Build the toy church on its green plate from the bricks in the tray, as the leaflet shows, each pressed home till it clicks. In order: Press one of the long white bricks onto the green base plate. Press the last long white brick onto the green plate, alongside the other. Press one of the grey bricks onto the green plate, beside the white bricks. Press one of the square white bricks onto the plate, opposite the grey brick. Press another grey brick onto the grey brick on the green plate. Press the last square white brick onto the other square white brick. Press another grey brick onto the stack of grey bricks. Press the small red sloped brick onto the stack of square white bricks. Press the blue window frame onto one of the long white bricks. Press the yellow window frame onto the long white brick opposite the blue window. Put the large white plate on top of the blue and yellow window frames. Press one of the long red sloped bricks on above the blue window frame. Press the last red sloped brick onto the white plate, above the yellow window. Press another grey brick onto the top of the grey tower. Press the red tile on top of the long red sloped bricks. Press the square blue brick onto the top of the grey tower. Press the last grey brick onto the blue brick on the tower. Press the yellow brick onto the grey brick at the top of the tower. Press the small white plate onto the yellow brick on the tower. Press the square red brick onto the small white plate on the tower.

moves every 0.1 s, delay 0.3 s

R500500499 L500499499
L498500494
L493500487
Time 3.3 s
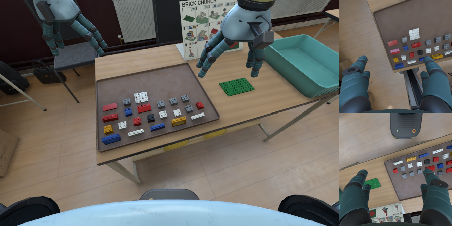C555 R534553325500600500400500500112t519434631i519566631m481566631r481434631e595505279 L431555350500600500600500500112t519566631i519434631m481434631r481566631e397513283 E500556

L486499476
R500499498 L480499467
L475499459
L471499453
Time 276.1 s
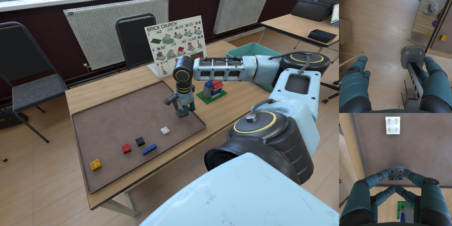C549 R515615358507600505443500583024t519481630i519521631m481505625r481495625e582549329 L376556237500600500572500569112t519566631i519434631m481434631r481566631e393527167 E456550

R541479544
R541478544501500500500
R541478544
R541479543502500500500
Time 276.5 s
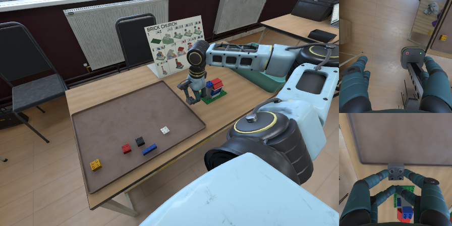C549 R529608373507600505444499583024t519481630i519521631m481505625r481495625e586542325 L376556237500600500572500569112t519566631i519434631m481434631r481566631e393527167 E456550

R539480541
R536483538502501500500
R531491532
R525500526
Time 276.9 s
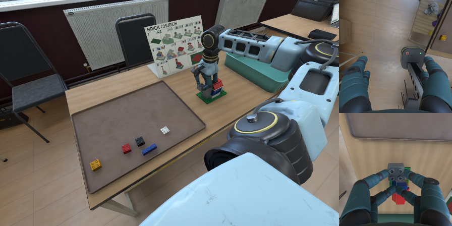C549 R543601388506600506444498583024t519481630i519521631m481505625r481495625e586541324 L376556237500600500572500569112t519566631i519434631m481434631r481566631e392527166 E456550

R517509517
R509513508
R503510502
hold
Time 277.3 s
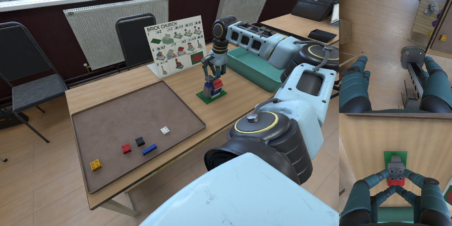C549 R553599399506600506445498583024t519481630i519521631m481505625r481495625e584543326 L376556237500600500572500569112t519566631i519434631m481434631r481566631e392527166 E456550

hold
R500500499
hold
hold
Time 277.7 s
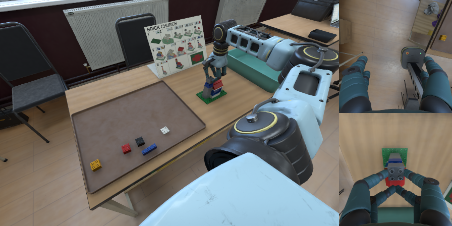C549 R554602401506600507445498583024t519481630i519521631m481505625r481495625e583545327 L376556237500600500572500569112t519566631i519434631m481434631r481566631e392527166 E456550

R500500498500500501500i500454468
R500501498
R500502498
R501502498
R501502498
R501502499
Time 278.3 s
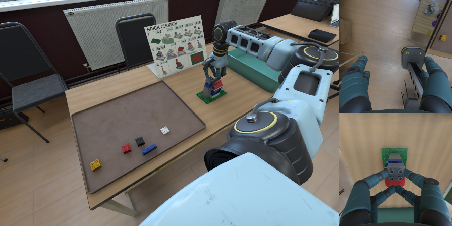C549 R554602400506600507445497583024t519481630i519521631m481505625r481495625e584545327 L376556237500600500572500569112t519566631i519434631m481434631r481566631e392527166 E456550

R500501499
hold
hold
hold
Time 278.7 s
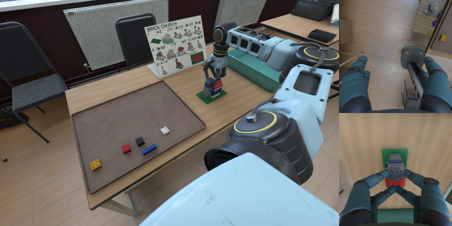C549 R554603400505600507445497583024t519481630i519521630m481505625r481495625e584544327 L376556237500600500572500569112t519566631i519434631m481434631r481566631e392527167 E456550

R500502499
R500504499
R500506499
R501508499
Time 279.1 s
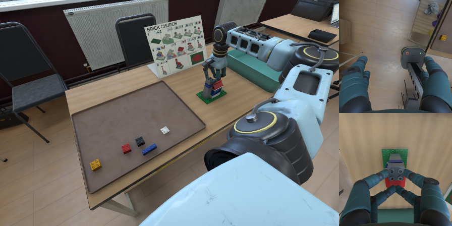C549 R554603400505600507445497583024t518481630i519521630m481505625r481495625e584545327 L376556237500600500572500569112t519566631i519434631m481434631r481566631e392527167 E456550

R501509500
R501509500
hold
hold
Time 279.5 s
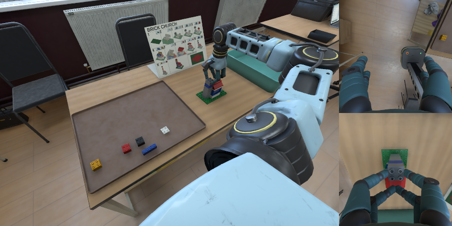C549 R554604401505600507445497583024t518481630i519521630m481505625r481495625e584545328 L376557237500600500572500569112t519566631i519434631m481434631r481566631e393527167 E456550

R500508500
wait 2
R500506500t500517494i500473489m500485491r500515491
R500504500t501500500i500499500m500501500r500501500
R500502500t500498500i500502500m500502500r500498500
R500501500t500496500i500504500m500504500r500496500
R501498499500500500500t500491500i500508500m500513502r500486502
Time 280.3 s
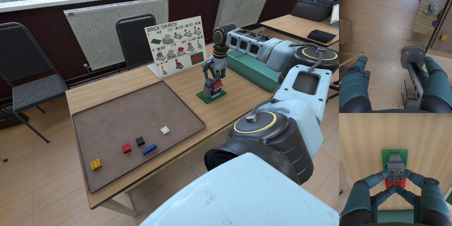C549 R554604401505600507445496583024t518481630i519522631m481505625r481495625e584545328 L376557237500600500572500569112t519566631i519434631m481434631r481566631e392527168 E456550

Rt500490501i500509500m500517504r500483504
Rt500494501i500503500m500516504r500483504
Rt500499501m500512503r500488503
hold
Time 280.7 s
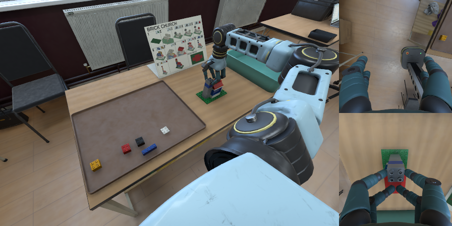C549 R554605400505600507445497583034t518476630i519526631m481511626r481490626e583545327 L376556237500600500572500569112t519566631i519434631m481434631r481566631e392527166 E456550

Rm500504501r500496501
R500494499
R500483499m500502500r500498500
R496471496
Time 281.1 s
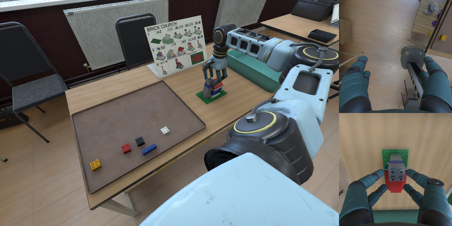C549 R554605400505600507445497583043t519470631i519530631m481527630r481473631e584545327 L376556237500600500572500569112t519566631i519434631m481434631r481566631e392527167 E456550

R488462490m500501500r500499500
R476464480
R462476468
R452491460
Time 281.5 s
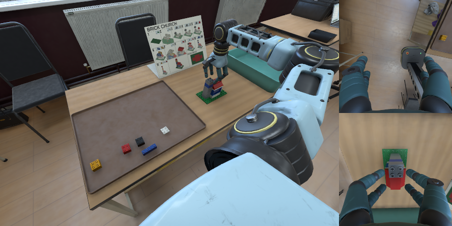C549 R554600400505600507445497583043t519471631i519530631m481529631r481471631e584544327 L376556237500600500572500569112t519566631i519434631m481434631r481566631e392527166 E456550

R447502457499499500500
R446510455
R446513455
R446515455499500500500
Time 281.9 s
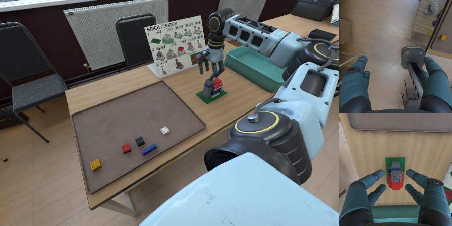C549 R543591392505600508445497583043t519471631i519530631m481529631r481471631e585542326 L376556237500600500572500569112t519566631i519434631m481434631r481566631e392527167 E456550

R445515455
R445515455
R445514455e472526520
R446514455
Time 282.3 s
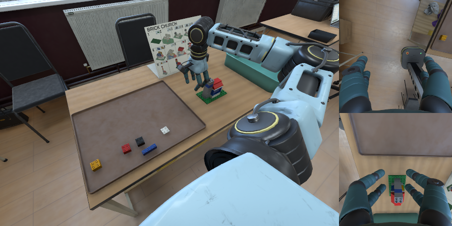C549 R525595377506600507444497583043t519471631i519530631m481529631r481471631e583545328 L376556237500600500572500569112t519566631i519434631m481434631r481566631e392527167 E456550

R446513455499499500500
R446514455
R446514456
R446514456
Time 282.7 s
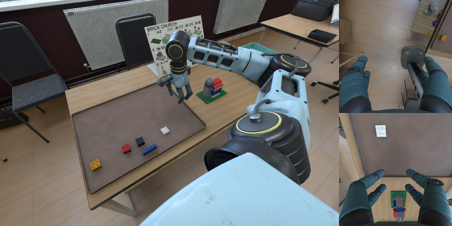C549 R506600362506600507444498583043t519471631i519530631m481529631r481471631e574554334 L376556237500600500572500569112t519566631i519434631m481434631r481566631e393527167 E456550

R446514456e445520511
R446513455e444507510
R447513455e444497509
R447513456499500500500e441499504
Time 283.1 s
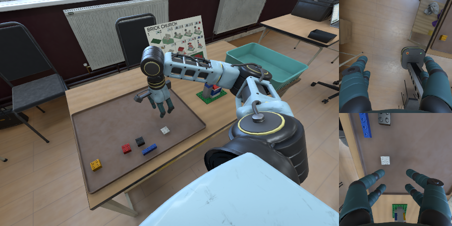C549 R487605348507600506444499583043t519471631i519530631m481529631r481471631e558565340 L377556237500600500572500569112t519566631i519434631m481434631r481566631e393527166 E456550

R447514457e440498500
R447514457e439501494
R447514457e439504488
R448513457500499501500e440507482
